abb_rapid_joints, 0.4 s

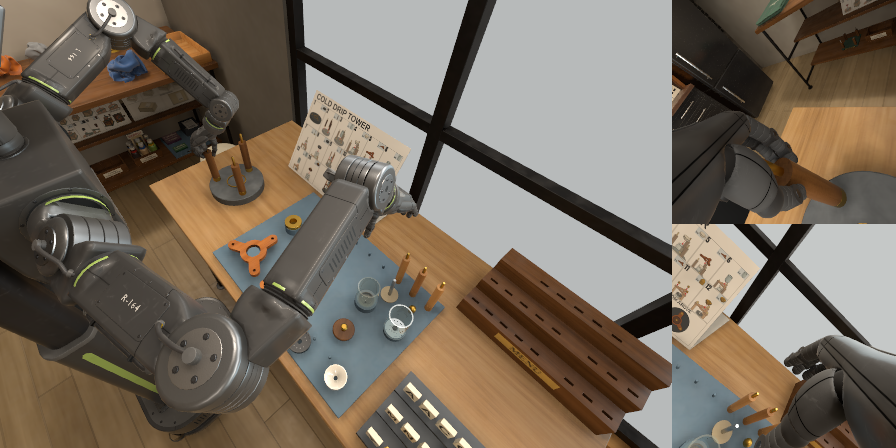R joints 129 80 -116 98 -93 66 -162, 519 -442 335, 0 0 -100, 100 0 0, 81, tips 13 -10 103, 18 89 104, 3 90 105, -11 90 102, -24 88 86. L joints 117 21 -146 99 127 -81 -169, 422 215 149, 0 -1 -100, 79 -61 0, 19, tips 14 -24 104, 20 -55 106, 5 -56 105, -9 -36 47, -18 -35 43. Torso joints 752. Base. Camera 169 -658 820, 44 44 -78, 74 -67 3
T_ROB_R: MoveAbsJ [129.4,80.3,-116.5,97.8,-93.1,66.1,-161.9], vmax, fine, tool0;
T_ROB_R: g_MoveTo 80.6;
T_ROB_R: Set_thumb [12.6,-10.4,103.3];
T_ROB_R: Set_index [17.7,89.0,104.3];
T_ROB_R: Set_middle [3.3,89.6,105.3];
T_ROB_R: Set_ring [-10.5,89.9,102.2];
T_ROB_R: Set_little [-23.7,87.8,85.8];
T_ROB_L: MoveAbsJ [117.3,21.0,-146.3,99.3,126.8,-80.7,-168.8], vmax, fine, tool0;
T_ROB_L: g_MoveTo 19.0;
T_ROB_L: Set_thumb [13.5,-23.5,104.1];
T_ROB_L: Set_index [20.4,-54.6,106.1];
T_ROB_L: Set_middle [4.9,-55.6,105.0];
T_ROB_L: Set_ring [-8.8,-35.8,47.0];
T_ROB_L: Set_little [-18.4,-35.4,42.5];
Set_torso [751.5];
Set_base [0.0,0.0,0.0];

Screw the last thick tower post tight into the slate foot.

T_ROB_L: MoveAbsJ [116.7,22.0,-146.0,97.7,129.7,-81.1,-165.5], vmax, fine, tool0;
T_ROB_L: g_MoveTo 21.3;
T_ROB_L: Set_thumb [13.6,-22.0,104.3];
T_ROB_L: Set_index [20.7,-56.1,106.1];
T_ROB_L: Set_middle [4.9,-57.4,105.1];
T_ROB_L: Set_ring [-9.0,-35.9,46.8];
T_ROB_L: Set_little [-18.1,-35.4,42.5];
Set_base [0.0,0.1,0.0];
